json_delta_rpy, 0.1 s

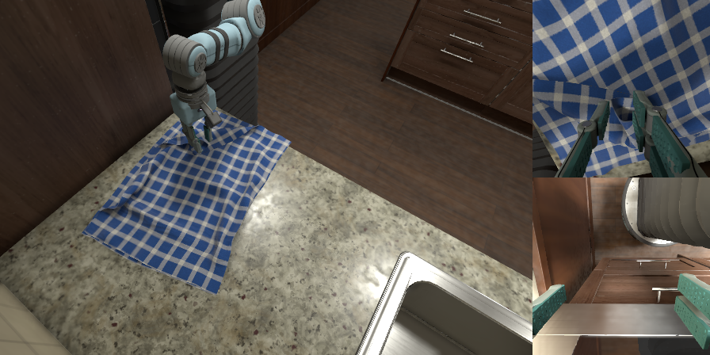R 223 -253 876, 0 0 -100, 0 100 0, 120. L 439 385 955, 2 -2 -100, 97 -24 2, 28. Camera 747 768 1527, -46 -28 -85, -57 82 3

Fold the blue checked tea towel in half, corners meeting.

{"left": {"position": {"x": -0.6, "y": 0.0, "z": -5.1}, "rotation": {"roll": -0.6, "pitch": 0.0, "yaw": 0.5}}}
